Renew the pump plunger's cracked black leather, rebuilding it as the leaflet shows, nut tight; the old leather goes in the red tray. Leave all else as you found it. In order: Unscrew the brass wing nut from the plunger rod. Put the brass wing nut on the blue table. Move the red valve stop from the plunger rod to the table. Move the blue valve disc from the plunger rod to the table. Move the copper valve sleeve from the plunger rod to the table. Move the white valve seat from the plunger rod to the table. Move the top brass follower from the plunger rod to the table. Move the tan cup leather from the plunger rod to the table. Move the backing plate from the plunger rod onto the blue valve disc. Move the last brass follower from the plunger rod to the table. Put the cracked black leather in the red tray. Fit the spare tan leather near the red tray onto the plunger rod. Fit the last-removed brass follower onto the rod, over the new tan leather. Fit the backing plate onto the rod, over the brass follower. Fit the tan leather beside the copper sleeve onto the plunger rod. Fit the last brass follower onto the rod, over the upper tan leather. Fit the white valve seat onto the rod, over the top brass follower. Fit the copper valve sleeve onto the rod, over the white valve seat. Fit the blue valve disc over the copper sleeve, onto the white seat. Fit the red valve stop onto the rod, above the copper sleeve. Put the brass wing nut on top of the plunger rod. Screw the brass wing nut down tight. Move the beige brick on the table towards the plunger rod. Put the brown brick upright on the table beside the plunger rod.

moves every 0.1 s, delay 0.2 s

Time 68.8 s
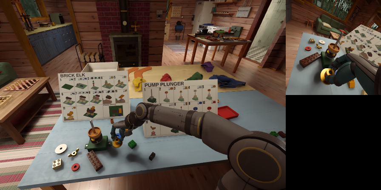C534 R467627336482595475419500559017t513524604i521553606m505553605e552562281 E495534

R502522500500500500500
R501512500
hold
hold
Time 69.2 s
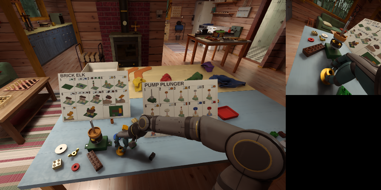C534 R469640335482595475419500559017t513524604i521553606m505553605e553565285 E495534

hold
Rt501509498i499494498m500497499
Rt500503500i500498500m500499500
Rt500499500i500501500m500501500
Rt500499500i500502500m500502500
